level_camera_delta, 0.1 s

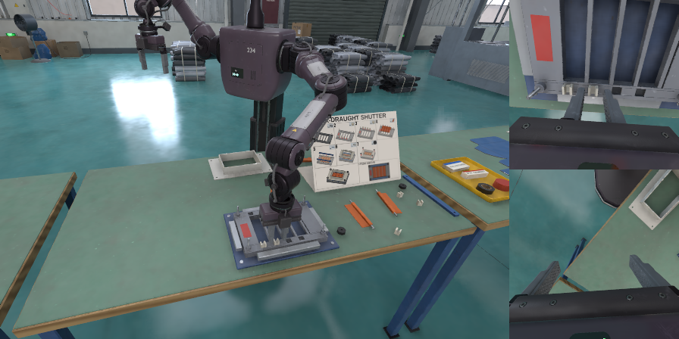R -394 237 1105, 0 100 0, 87 0 -50, 110. L 86 591 553, 0 100 0, 97 0 26, 29. Base. Camera 1449, 2 54 84, 100 -3 0

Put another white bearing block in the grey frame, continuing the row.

R500500500 L522466505500510500500 B500500500
